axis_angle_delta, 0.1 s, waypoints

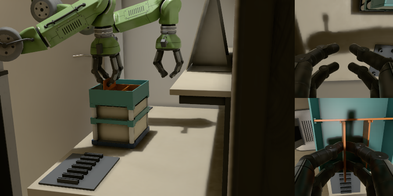R 401 20 217, 2 9 -100, 100 -6 2, 0, tips 18 -5 146, 18 7 146, -18 6 146, -18 -6 145. L 568 226 210, 0 0 -100, -100 7 0, 15, tips 19 16 146, 18 -15 146, -18 -16 146, -18 16 146. Base. Camera 795 -1053 447, -23 94 -25, 97 23 -2

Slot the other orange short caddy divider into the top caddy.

right position: -0.3 0.0 0.0; rotation: -0.56 -0.36 0.74 0.5; gripper: 0.1; thumb: 0.0 2.7 -1.7; index: 0.0 -3.8 -2.8; middle: 0.0 -3.6 -2.5; ring: 0.0 3.5 -2.3
left position: 0.0 0.0 0.0; rotation: -0.18 0.98 0.03 0.9; gripper: 1.6; thumb: 0.0 0.1 0.0; index: 0.0 0.0 0.0; middle: 0.0 0.0 0.0; ring: 0.0 0.0 0.0
base: 0.1 0.0 0.0
